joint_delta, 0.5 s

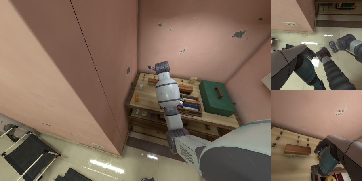R joints 37 11 12 104 -21 -97 41, 678 -475 875, 0 0 -100, 48 -88 0, 49, tips 21 23 153, 34 92 155, 9 93 155. L joints -23 15 -15 133 7 -101 24, 74 144 673, -78 -5 -63, -63 -3 78, 119, tips 21 14 152, 30 -130 154, 6 -130 154. Torso joints 508. Base. Camera 169 -28 1476, 62 -24 -75, -36 -93 0

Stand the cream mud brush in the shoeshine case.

R542549456408666621349499t500500500i500500500m500499500 L499500500500499500500500m500500500 B500500500
